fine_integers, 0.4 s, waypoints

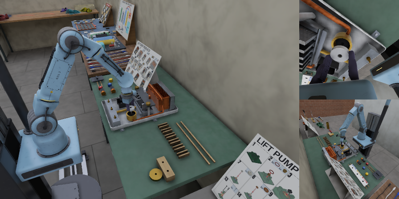R 494 38 93, 0 0 -100, -71 -70 0, 44. Base. Camera 284 -844 772, 30 77 -57, 92 -38 -3
49450,3775,9328,28979,-12085,32,4407,0,0,0

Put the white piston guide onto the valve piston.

49456,3770,8708,28980,-12083,40,3435,0,1,0
